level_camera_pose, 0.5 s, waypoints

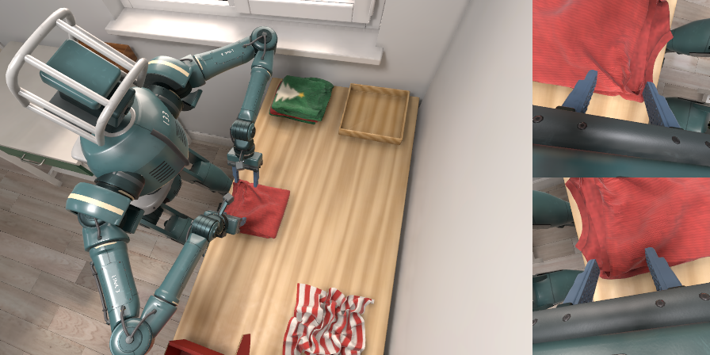R -252 970 319, 13 90 41, 95 0 -30, 62. L -211 969 454, -13 90 -41, -95 0 31, 62. Base. Camera 1045, -13 89 43, 99 14 0
R437742330513590541595500470062 L447742363487590459405500531062 B500500500

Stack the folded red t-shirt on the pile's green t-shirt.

R438743330514590541595499470062 L448743363487590459405501530062
